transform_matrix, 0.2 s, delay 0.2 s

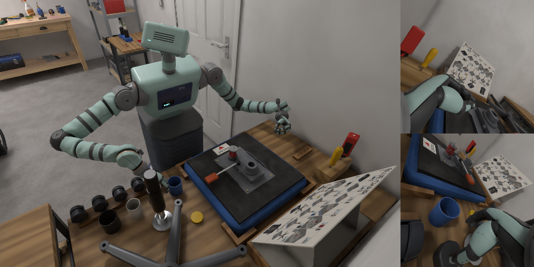R 457 -243 89, 2 0 -100, 73 68 1, 68, tips 13 -1 104, 18 80 105, 4 79 105. L 515 360 188, 16 -98 -8, -99 -16 1, 0, tips 12 -35 104, 18 -42 105, 4 -41 105. Base. Camera 1040 -335 839, -68 36 -64, 49 87 -3
right matrix: -0.680 0.733 0.016 0.457 0.733 0.680 0.000 -0.243 -0.011 0.011 -1.000 0.089; gripper: 0.068; thumb: 0.013 -0.001 0.104; index: 0.018 0.080 0.105; middle: 0.004 0.079 0.105
left matrix: 0.019 -0.986 0.164 0.515 -0.082 -0.165 -0.983 0.360 0.996 0.006 -0.084 0.188; gripper: 0.000; thumb: 0.012 -0.035 0.104; index: 0.018 -0.042 0.105; middle: 0.004 -0.041 0.105
base: 0.000 0.000 0.000

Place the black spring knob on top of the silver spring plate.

right matrix: -0.686 0.727 0.010 0.457 0.727 0.686 0.000 -0.266 -0.007 0.007 -1.000 0.077
left matrix: 0.020 -0.986 0.164 0.515 -0.082 -0.165 -0.983 0.360 0.996 0.006 -0.084 0.188; thumb: 0.013 -0.037 0.103; index: 0.017 -0.040 0.104; middle: 0.003 -0.040 0.105
